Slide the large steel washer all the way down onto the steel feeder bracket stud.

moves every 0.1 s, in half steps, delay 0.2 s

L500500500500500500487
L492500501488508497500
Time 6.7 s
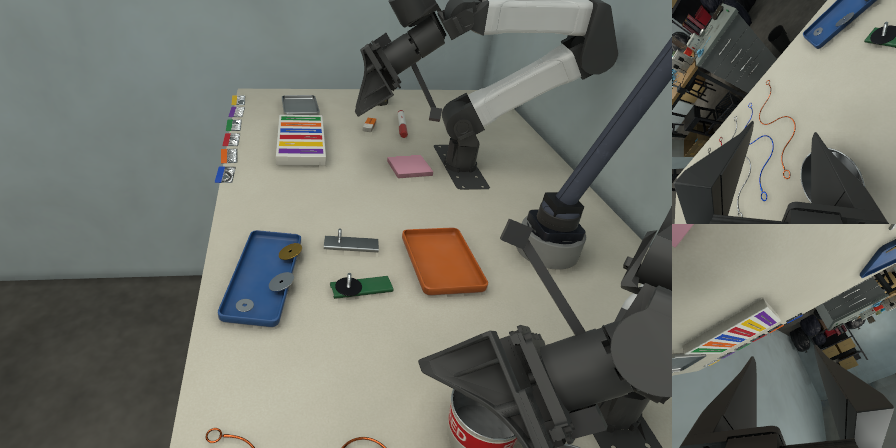C535 R513598485421561491494478403075 L526600332422562509551556565075

L477498504473518489500
L462496516457534487500
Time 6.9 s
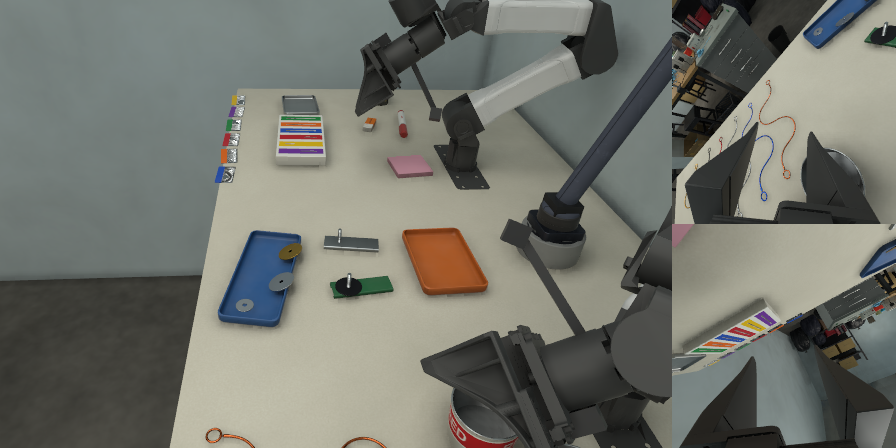C535 R513598485421561491494478403075 L526600332422562509551556565062

L444490530443552488500
L431482539434562495500
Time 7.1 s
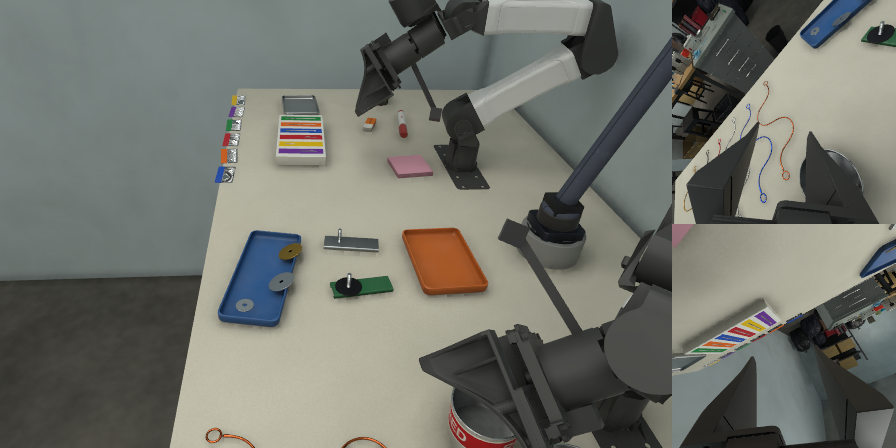C535 R513598485421561491494478403075 L526601334424564511555555563062

L426484550434570501500
L425490556435572507500
